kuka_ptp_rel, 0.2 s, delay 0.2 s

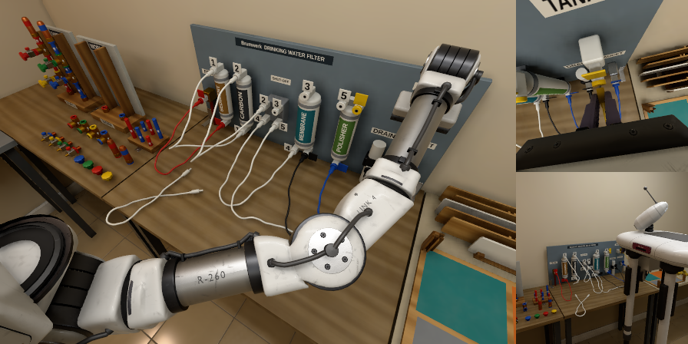R joints 55 93 -64 53 78 -87 -4, 901 -331 289, 44 0 -90, 1 -100 0, 12. Torso joints 664. Base. Camera 295 -296 684, 57 40 -72, 54 -84 -4

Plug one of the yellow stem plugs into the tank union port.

PTP_REL {A1 0.99, A2 -0.37, A3 0.12, A4 1.84, A5 -0.04, A6 -0.30, A7 0.73}
GRIP(0.3)
